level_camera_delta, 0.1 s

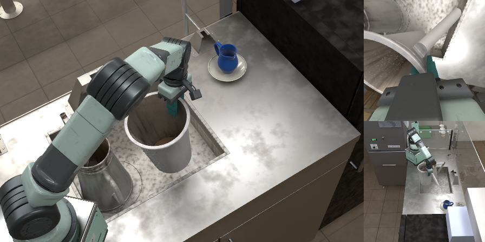R -108 1170 829, -8 99 -11, 62 14 77, 16. Camera 1385, -6 83 56, 100 8 0

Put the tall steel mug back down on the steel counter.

R493503519496483504484
